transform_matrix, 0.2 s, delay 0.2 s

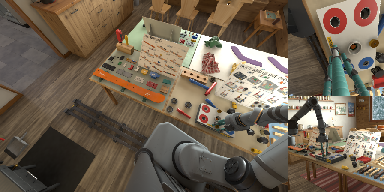R 402 -168 69, 0 0 -100, 80 60 0, 35. Base. Camera -10 205 826, 35 25 -90, 58 -81 0
matrix: -0.602 0.799 0.002 0.402 0.799 0.602 0.005 -0.168 0.002 0.005 -1.000 0.069; gripper: 0.035
base: 0.000 0.000 0.000

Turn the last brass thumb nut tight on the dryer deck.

matrix: -0.602 0.798 0.002 0.402 0.798 0.602 0.005 -0.168 0.002 0.005 -1.000 0.069; gripper: 0.014
